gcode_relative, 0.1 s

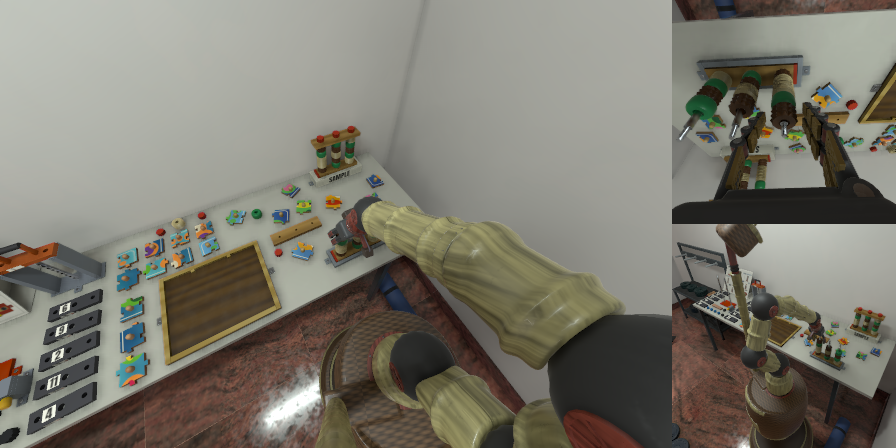R 433 94 172, 40 13 -91, -31 95 0, 60. Base. Head -9 56. Camera 43 181 827, 55 -9 -83, -16 -99 0

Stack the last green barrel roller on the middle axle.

G91 G1 X0.9 Y1.0 Z12.6
